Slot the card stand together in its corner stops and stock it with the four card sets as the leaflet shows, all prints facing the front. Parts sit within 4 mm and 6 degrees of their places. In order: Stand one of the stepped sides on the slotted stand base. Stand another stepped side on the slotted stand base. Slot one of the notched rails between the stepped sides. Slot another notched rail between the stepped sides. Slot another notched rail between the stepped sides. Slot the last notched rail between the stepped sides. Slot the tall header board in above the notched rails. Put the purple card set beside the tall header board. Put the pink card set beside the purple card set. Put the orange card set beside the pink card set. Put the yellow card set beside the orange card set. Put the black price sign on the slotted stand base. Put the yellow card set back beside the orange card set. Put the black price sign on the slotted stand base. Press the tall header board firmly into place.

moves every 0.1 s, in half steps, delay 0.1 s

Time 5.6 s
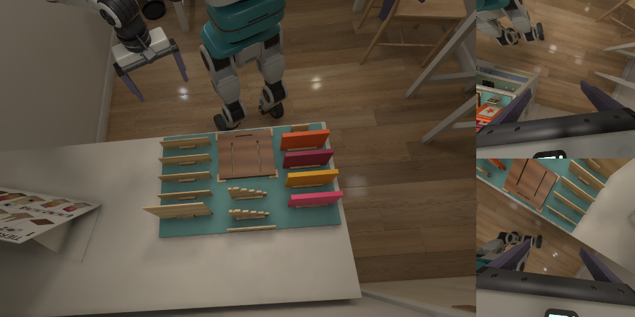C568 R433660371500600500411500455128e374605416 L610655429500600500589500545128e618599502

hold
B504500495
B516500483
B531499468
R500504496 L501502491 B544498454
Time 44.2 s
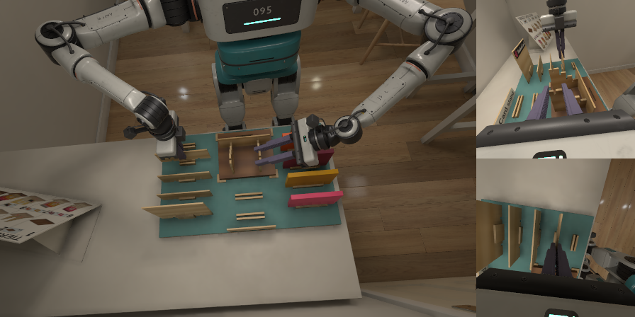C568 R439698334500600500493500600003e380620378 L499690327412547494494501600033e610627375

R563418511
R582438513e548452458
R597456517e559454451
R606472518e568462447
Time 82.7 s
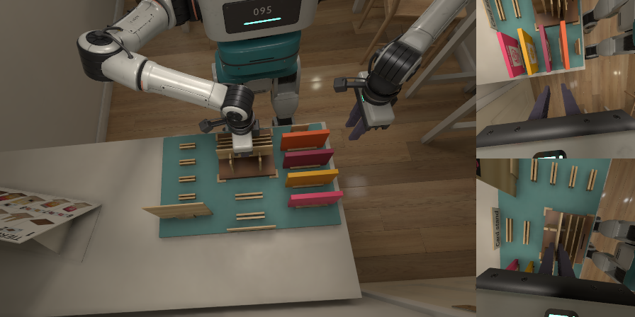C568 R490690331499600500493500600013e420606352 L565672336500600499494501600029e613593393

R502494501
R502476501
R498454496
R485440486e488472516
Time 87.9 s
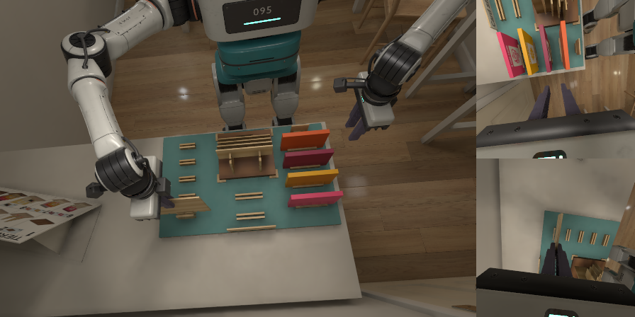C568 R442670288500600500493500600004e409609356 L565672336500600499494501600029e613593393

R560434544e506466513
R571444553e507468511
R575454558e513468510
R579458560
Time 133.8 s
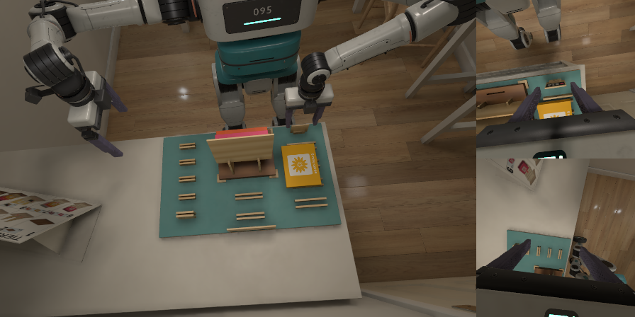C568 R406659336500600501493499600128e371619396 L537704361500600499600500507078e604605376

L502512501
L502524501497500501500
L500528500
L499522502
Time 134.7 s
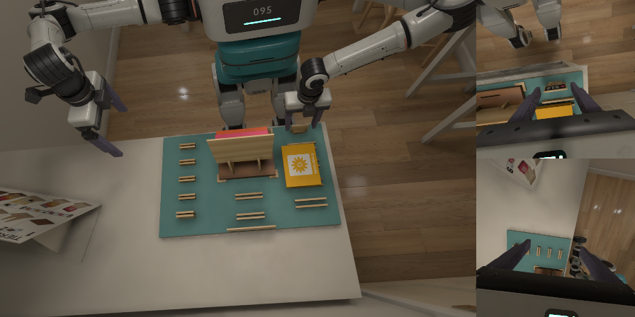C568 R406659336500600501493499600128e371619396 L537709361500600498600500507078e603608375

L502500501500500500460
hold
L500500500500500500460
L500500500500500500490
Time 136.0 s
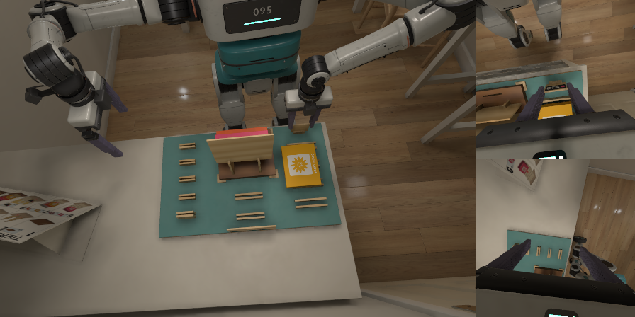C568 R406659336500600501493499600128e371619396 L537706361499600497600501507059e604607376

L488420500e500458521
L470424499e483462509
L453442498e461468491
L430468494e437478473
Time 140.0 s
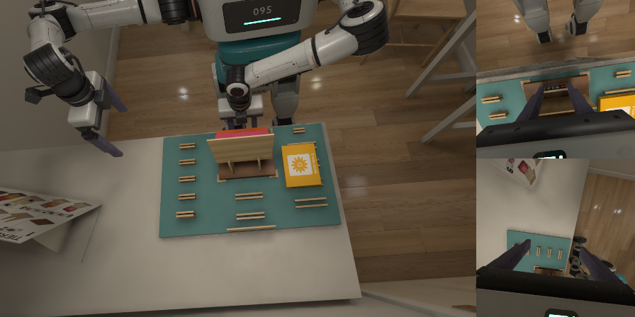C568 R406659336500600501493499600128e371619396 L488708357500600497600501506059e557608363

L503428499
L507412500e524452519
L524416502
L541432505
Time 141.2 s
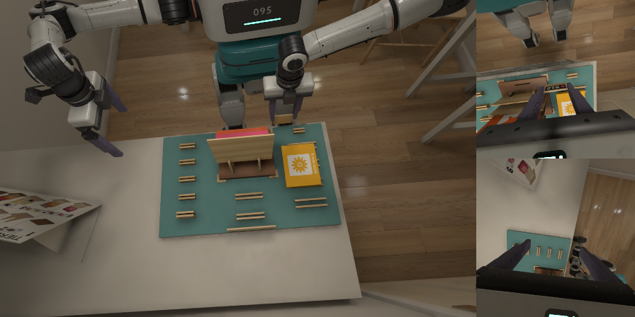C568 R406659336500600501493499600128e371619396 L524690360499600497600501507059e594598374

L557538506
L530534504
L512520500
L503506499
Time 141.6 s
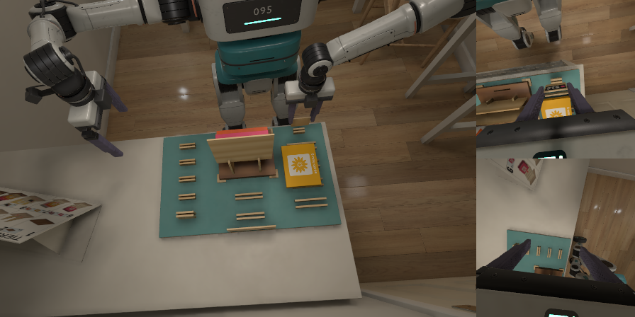C568 R407659336500600501493499600128e371619396 L537699362500600498600500507059e605603378

hold
hold
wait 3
L500510500
L500522500
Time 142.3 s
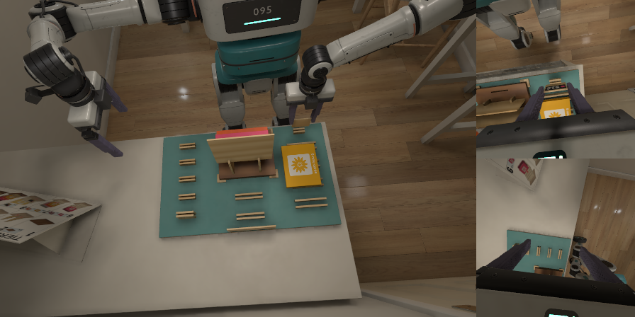C568 R406659336500600501493499600128e371619396 L537699362500600498600500507059e605603378

L501526498502500501500
L501522498
L500516500
L500510500e495498497
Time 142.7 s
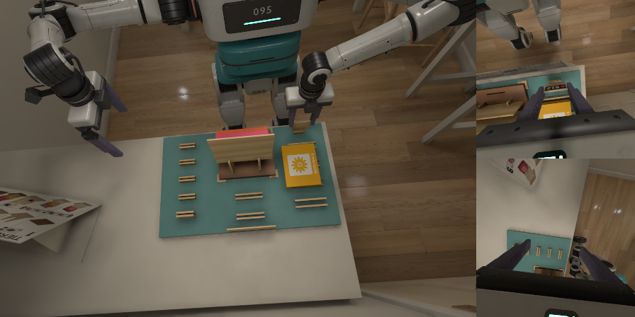C568 R406659336500600501493499600128e371619396 L537704361500600499600500507059e605606377

L500510500
L500510500
L500510500
L500510500
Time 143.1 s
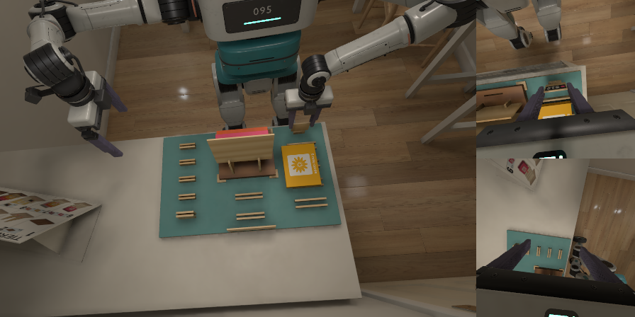C568 R406659336500600501493499600128e371619396 L537706361500600498600500507059e604606376

L500512500
L500512500
hold
hold
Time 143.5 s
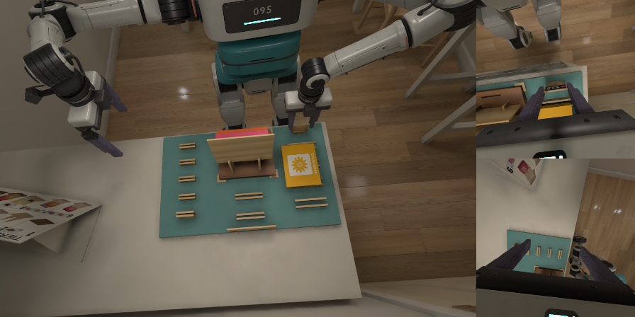C568 R406659336500600501493499600128e371619396 L537709361500600498600500507059e604608375

hold
L500500500500500500511
hold
hold
hold
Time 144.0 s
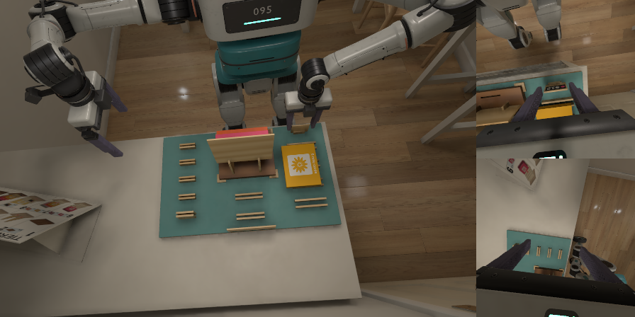C568 R406659336500600501493499600128e371619396 L537709361500600498600500507070e603608375

L500488500
L500468500
L501456498502498501500
L503458499506492501500
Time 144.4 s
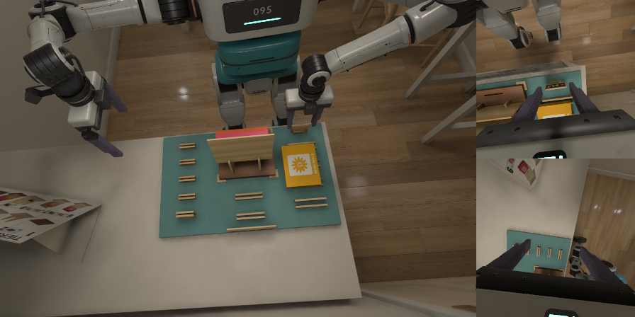C568 R406659336500600501493499600128e371619396 L537705361500600498600501507070e604606376

L510468494518480501496
L516480488531466502500
L521490484543452502491
L522494483547446502500e505530491
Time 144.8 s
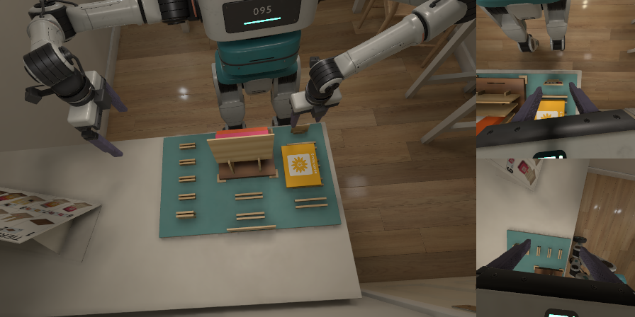C568 R406659336500600501493499600128e371619396 L540698360497599515597499526070e607606378

L523494481549442503487e503534490
L523496481549442503500e503538490
L521496480549442503496
L519496476549442503500
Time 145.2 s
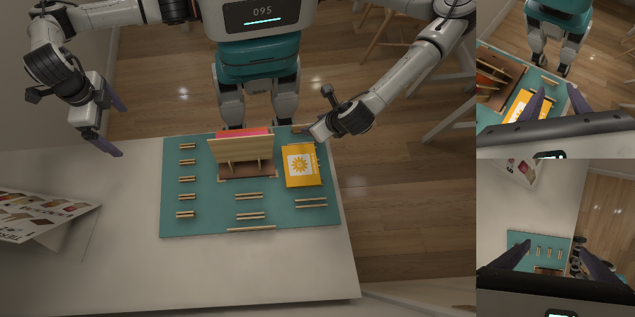C568 R406659336500600501493499600128e371619396 L545697356480587546577484562053e608614376

L518496473549442503495
L518498473549442503500
L519498472549442503496
L518496469549442503500
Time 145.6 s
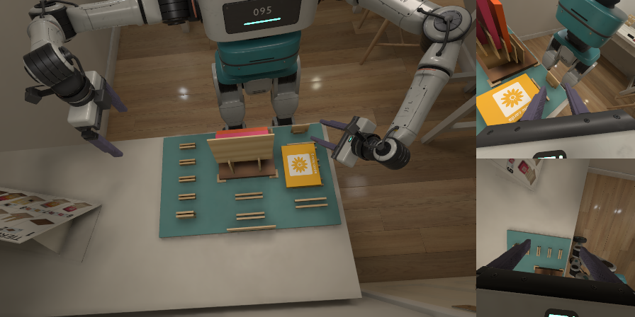C568 R406659336500600501493499600128e371619396 L549696350454564561546459579044e608625374

L517496466549442503496
L518498464549442503500e504540505
L518498462549442503496e508538510
L519496460547444502500
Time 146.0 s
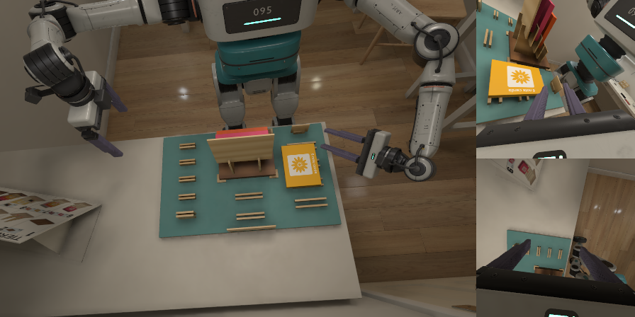C568 R406659336500600501493499600128e371619396 L553695342426540554513430570036e609636374

L520500458549444503495
L521502457549442503500
L516510456549440503496
L515518455549442503500
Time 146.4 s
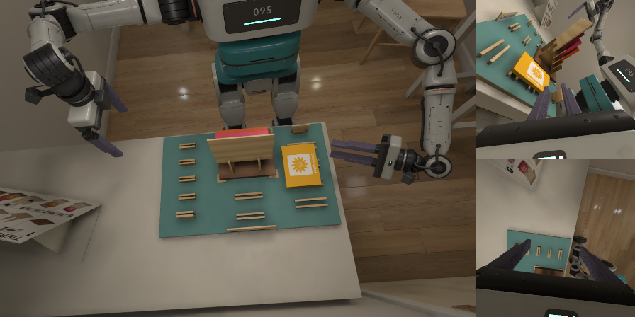C568 R406659336500600501493499600128e371619396 L558696333407523528490409540027e613644378

L506532457546446504497
L494548462538454502500
L486554473527468502500e505518512
L479550485513482501500
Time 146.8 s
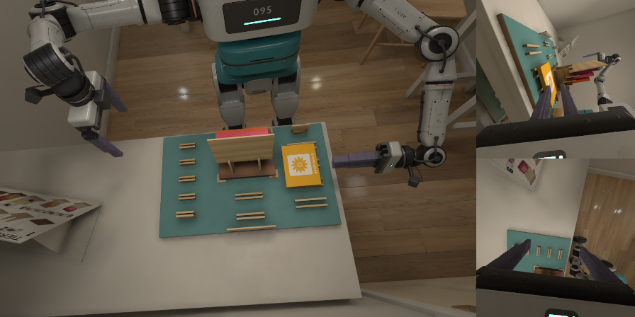C568 R406659336500600501493499600128e371619396 L558704324401516498484401504024e620648386

L481538493
L492518498
L500506500
L500502500
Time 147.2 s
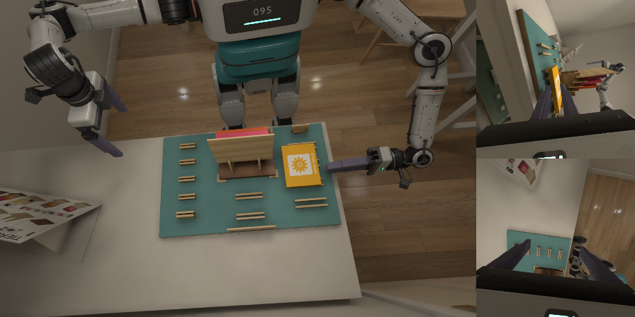C568 R406659336500600501493499600128e371619396 L555710323401516494484401500024e618652385

hold
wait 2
L496506500503500499500
L489512498
L485512498
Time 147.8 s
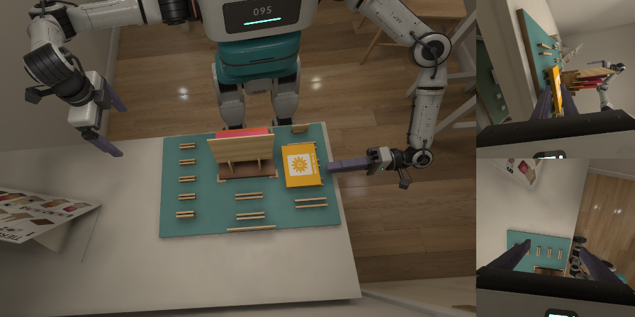C568 R406659336500600501493499600128e371619396 L555711323401516494484401499024e617652385

L485508498
L482504499
L478502499
L477500500
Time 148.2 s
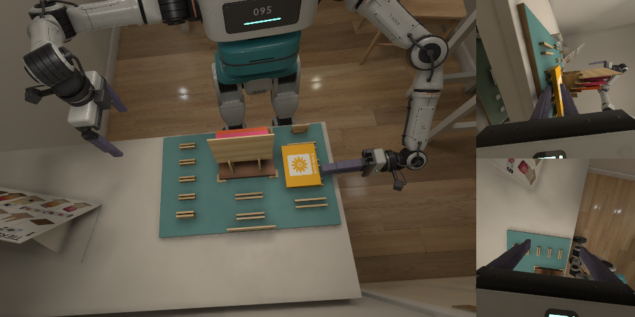C568 R406659336500600501493499600128e371619396 L551713322402516494484401499024e616654384

L478500499
L482500499
L485500498
L491500499
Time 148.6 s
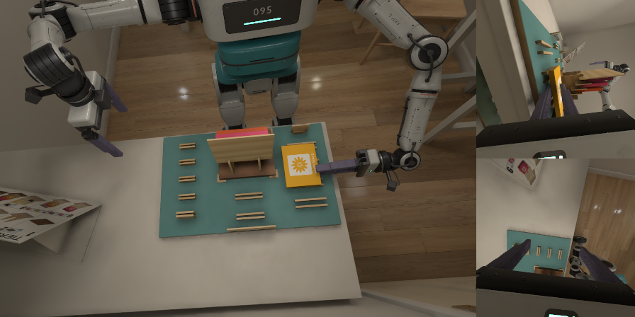C568 R406659336500600501493499600128e371619396 L547713322402516494484401499024e616653384

L493500500
hold
hold
L500500500500500500485
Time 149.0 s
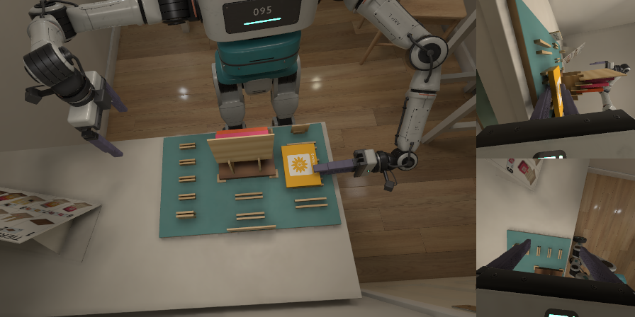C568 R406659336500600501493499600128e371619396 L545713322402516494484401499024e616653384

hold
hold
hold
hold
hold
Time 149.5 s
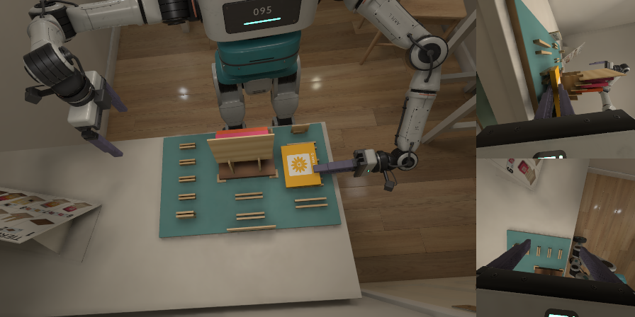C568 R406659336500600501493499600128e371619396 L545712322401516494484401499015e616653384

L501504498500500500494
hold
hold
L500502500
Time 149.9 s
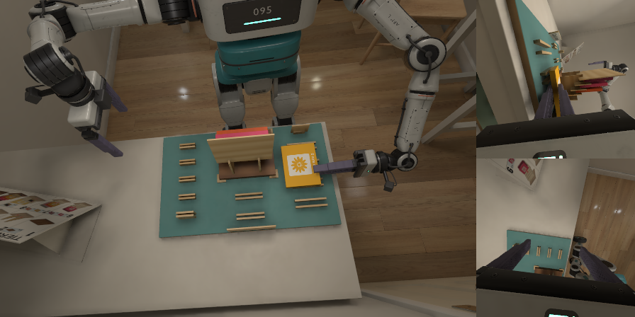C568 R406659336500600501493499600128e371619396 L545713322401515494485401499015e615654383

hold
hold
L507482500
L513458501
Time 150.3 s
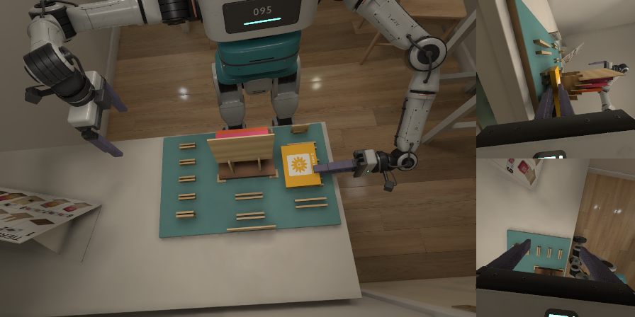C568 R406659336500600501493499600128e371619396 L545712322401515494485401499014e615654383

L521436500e529448514
L524420502e529442514
L522416506498504496500e531444523
L516418512493510492500e524444519
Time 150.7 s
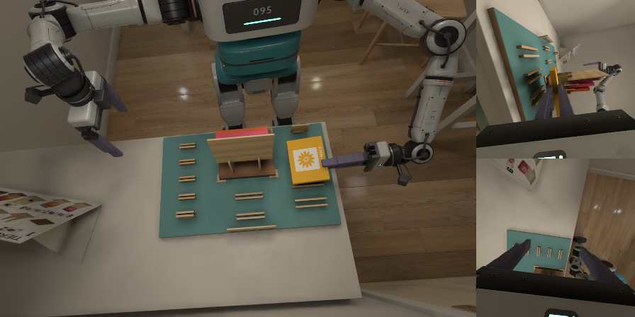C568 R406659336500600501493499600128e371619396 L550698323402517494483401499013e621644387

L508428521484518484500
L498440531477528475500
L489454538473534470500e505452507
L487464539471536467500e500452504
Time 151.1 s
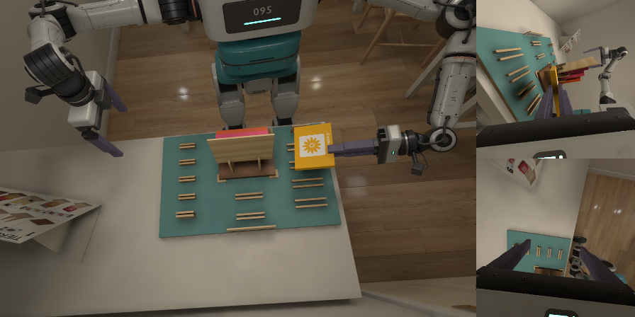C568 R406659336500600501493499600128e371619396 L551683328405532506469406516013e625631391

L485470538470536468500e495446501
L482474538471536467500
L482478538471536467500
L484480535471536467500
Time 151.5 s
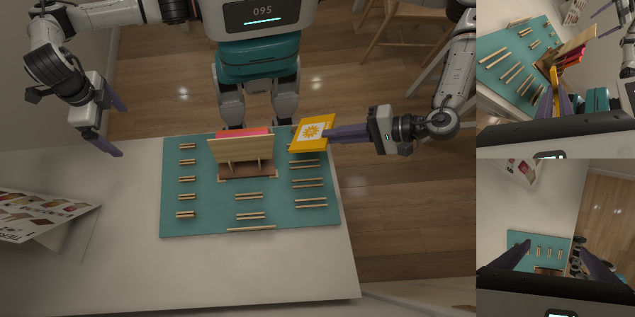C568 R406659336500600501493499600128e371619396 L547677336421558520455423546013e625619391

L485478533471536467500
L485476533471536467500
L485476533471536467500
L486476531471536467500e469436505
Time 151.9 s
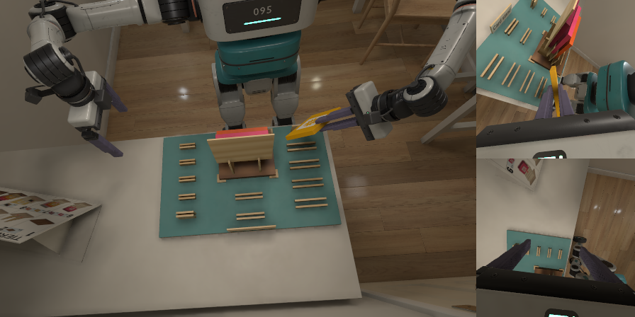C568 R406659336500600501493499600128e371619396 L544672344445581522455449573013e621606392

L487476530471536467500e464434507
L486474529471536467500e461436507
L482474527471536467500e457438507
L476474525473534468500
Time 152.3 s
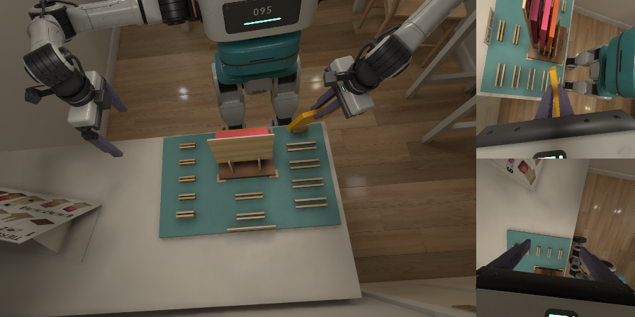C568 R406659336500600501493499600128e371619396 L541667350474596513469479593013e613592393

L459474522474532469500
L441476519475530471500
L418486510482522480500
L402496501490514489500e397466474
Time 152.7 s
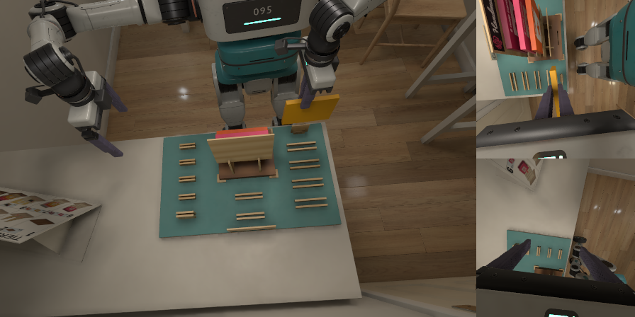C568 R406659336500600501493499600128e371619396 L531662355498600497490503599013e599579393

L396504495
L393506493
L391508492499500502500
L394508491
